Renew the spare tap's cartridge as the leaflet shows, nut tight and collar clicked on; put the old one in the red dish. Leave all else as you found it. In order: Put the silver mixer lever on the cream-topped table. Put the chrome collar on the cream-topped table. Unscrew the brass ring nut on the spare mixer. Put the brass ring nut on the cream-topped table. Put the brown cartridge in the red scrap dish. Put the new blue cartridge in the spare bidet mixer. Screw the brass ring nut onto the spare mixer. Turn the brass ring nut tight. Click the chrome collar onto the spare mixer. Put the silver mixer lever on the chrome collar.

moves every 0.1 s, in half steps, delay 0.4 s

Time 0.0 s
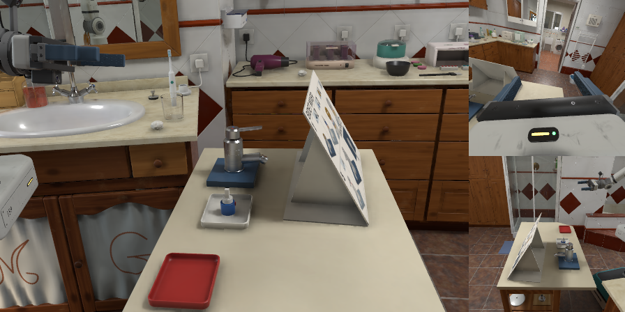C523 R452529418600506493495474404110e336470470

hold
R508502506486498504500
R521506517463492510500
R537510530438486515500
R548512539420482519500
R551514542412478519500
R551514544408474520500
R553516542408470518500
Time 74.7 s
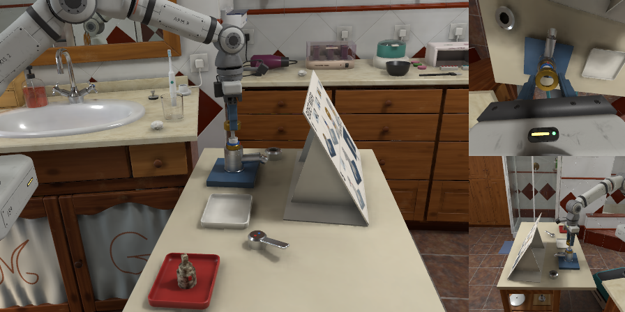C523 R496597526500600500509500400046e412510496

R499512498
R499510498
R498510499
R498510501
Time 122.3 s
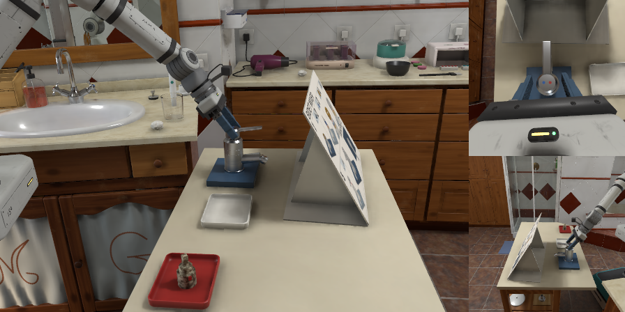C523 R499602525557582494489500401059e399497498

R491422496
R480420493500500500540
R459426484500500500540
R438432477500502500540
R422438471500502500540
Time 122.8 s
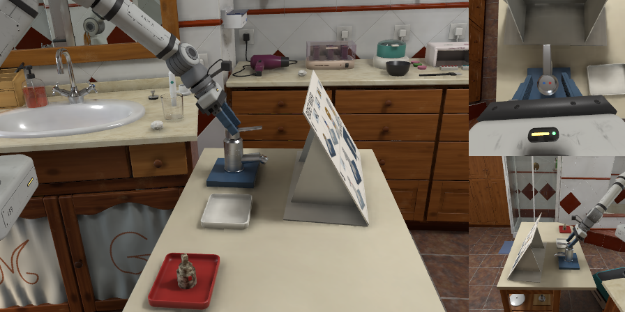C523 R498593525557582494489500401059e395493496

R418444470500500500540
R427456474498500501532
R443466480
R468482490
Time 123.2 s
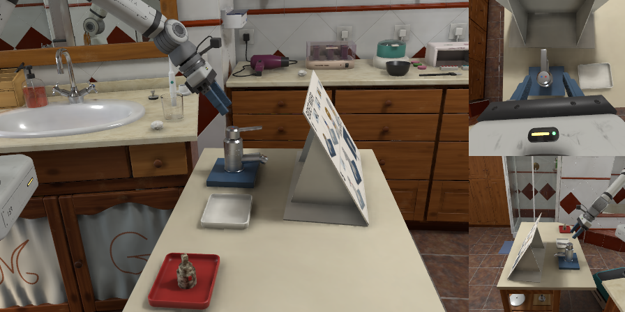C523 R489581521557582494489500401074e382483491

hold
hold
hold
hold
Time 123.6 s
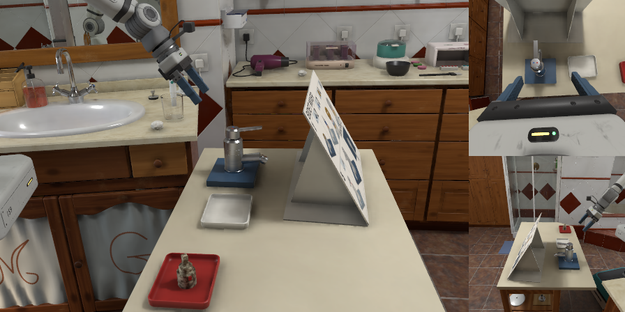C523 R476572517557582493489500401109e370477486

hold
hold
hold
hold
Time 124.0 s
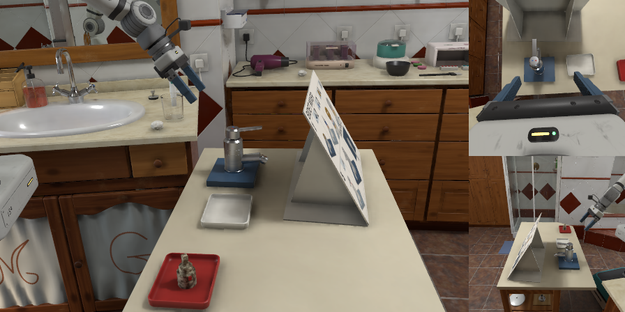C523 R475572517557582493489499401110e370477486

hold
hold
hold
hold
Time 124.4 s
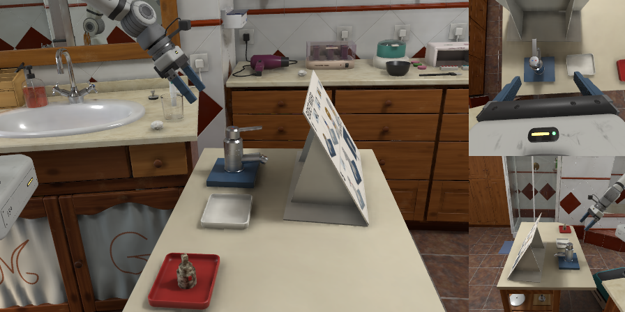C523 R475572517557582493489499401110e370477486

hold
hold
hold
hold
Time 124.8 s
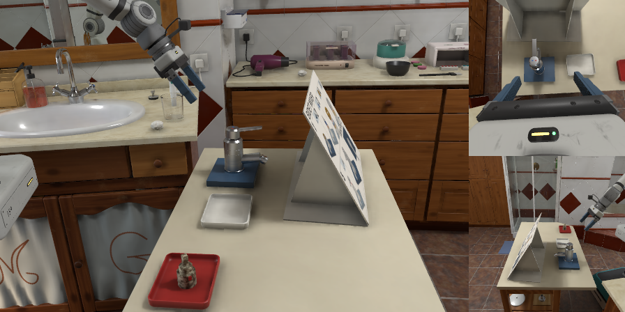C523 R475572517557582493489499401110e370477486

done
